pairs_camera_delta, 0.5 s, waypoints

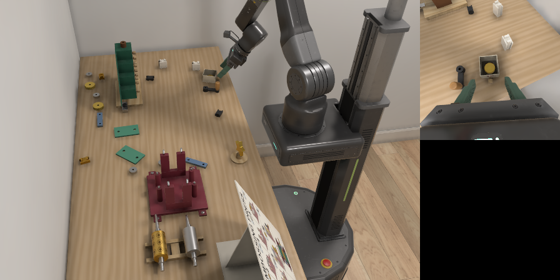R 51 -297 1887, -58 53 62, 18 -66 73, 66. Base. Camera 1097, 2 -74 -67

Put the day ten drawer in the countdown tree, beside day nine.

position x=-26 y=+22 z=+27 rotation rx=-0.1 ry=-0.6 rz=-0.5 | base forward=+0 left=+0 turn_left=+0.0
